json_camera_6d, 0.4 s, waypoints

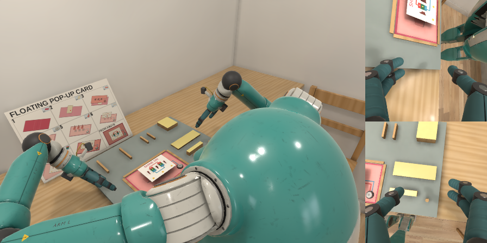R 93 -10 1011, -36 58 73, 57 -48 67, 80, tips 0 -49 145, 12 48 147, -12 48 146. L -252 204 760, 63 59 50, 63 -2 -78, 79, tips 0 49 146, 12 -48 147, -12 -47 147. Base. Camera 1528, -3 -83 -55
{"right": {"position": [0.093, -0.010, 1.011], "rotation": [-0.741, -0.653, 0.156, 0.566, -0.483, 0.668], "gripper": 0.080, "thumb": [0.000, -0.049, 0.145], "index": [0.012, 0.048, 0.147], "middle": [-0.012, 0.048, 0.146]}, "left": {"position": [-0.252, 0.204, 0.760], "rotation": [0.451, -0.806, 0.384, 0.632, -0.016, -0.775], "gripper": 0.079, "thumb": [0.000, 0.049, 0.146], "index": [0.012, -0.048, 0.147], "middle": [-0.012, -0.047, 0.147]}, "base": [0.000, 0.000, 0.000]}

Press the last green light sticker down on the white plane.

{"done": true}
